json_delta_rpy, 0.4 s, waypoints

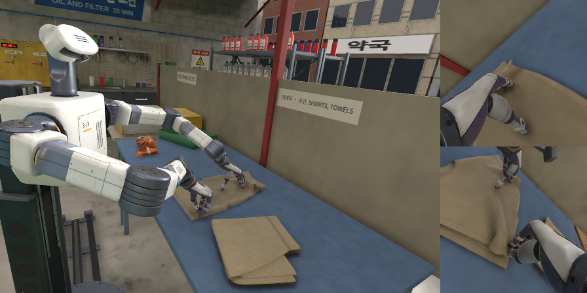R 497 71 35, 0 -1 -100, 86 51 -1, 0, tips 14 38 125, 21 51 126, 2 49 126, -13 47 122, -27 49 110. L 639 310 22, 2 -5 -100, -91 -41 0, 96, tips 15 11 123, 21 -102 125, 4 -104 125, -13 -104 121, -28 -102 104. Base. Camera 550 -807 580, 1 95 -30, 100 2 8

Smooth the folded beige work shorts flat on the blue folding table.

{"right": {"thumb": {"thumb_x": 6.3, "thumb_y": 40.8, "thumb_z": -21.7}, "index": {"index_x": -3.7, "index_y": -23.8, "index_z": -12.3}, "middle": {"middle_x": 2.3, "middle_y": -12.3, "middle_z": -6.9}, "ring": {"ring_x": 0.0, "ring_y": 0.4, "ring_z": 0.0}, "little": {"little_x": 0.1, "little_y": 0.4, "little_z": 0.0}}, "left": {"position": {"x": 13.6, "y": 6.5, "z": -0.2}, "thumb": {"thumb_x": 0.1, "thumb_y": 0.3, "thumb_z": 0.1}, "index": {"index_x": 0.0, "index_y": -1.9, "index_z": -0.2}, "middle": {"middle_x": 0.1, "middle_y": 0.0, "middle_z": -0.2}, "ring": {"ring_x": 0.1, "ring_y": 0.3, "ring_z": 0.2}, "little": {"little_x": 0.0, "little_y": -0.4, "little_z": -0.3}}, "base": {"forward": -0.1, "left": 0.1, "turn_left": 0.0}}
